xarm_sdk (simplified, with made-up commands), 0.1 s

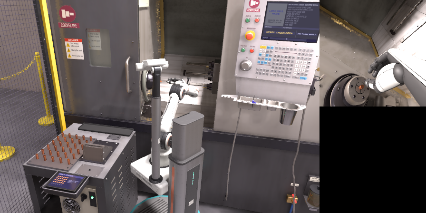R 596 -574 1152, 86 52 2, 52 -86 0, 19, tips 26 48 177, 34 91 179, 9 87 178, -14 57 94, -30 56 84. Base. Camera -1005 972 1863, 68 -61 -40, -66 -75 1
arm.set_servo_cartesian([596.4, -574.4, 1152.2, -1.4, -88.7, -147.5])
arm.set_gripper_position(121)
arm.move_thumb(26.1, 48.2, 177.1)
arm.move_index(34.3, 90.6, 179.1)
arm.move_middle(8.9, 87.1, 178.5)
arm.move_ring(-13.8, 57.2, 94.0)
arm.move_little(-30.3, 55.6, 84.2)
base.move(0.0, 0.0, 0.0)

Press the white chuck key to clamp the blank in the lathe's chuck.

arm.set_servo_cartesian([596.3, -574.5, 1152.3, -1.3, -88.7, -147.6])
arm.set_gripper_position(304)
arm.move_thumb(91.1, 102.5, 144.0)
arm.move_index(38.1, 177.2, 159.3)
arm.move_middle(9.0, 175.7, 173.6)
arm.move_ring(-20.3, 99.6, 157.1)
arm.move_little(-35.8, 70.1, 122.4)
base.move(-0.1, -0.1, 0.0)
